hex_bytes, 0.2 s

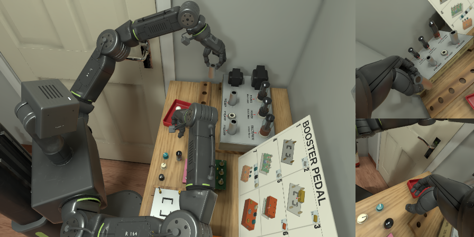R -25 709 516, -18 98 -5, -28 0 96, 30, tips 13 18 105, 20 61 105, 5 61 105, -9 34 55, -18 34 49. L 109 614 740, 0 100 0, -97 0 26, 19, tips 13 -21 104, 21 -53 106, 5 -52 105, -8 -36 47, -18 -35 43. Base. Camera 809, -3 78 62, 100 4 0

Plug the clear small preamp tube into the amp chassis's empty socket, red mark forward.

82176184581082B7D8A078008008008008008008008008008007F38077F67F38038057FE7FE800800800F62800800800800800800800800800800800800800800800800800800
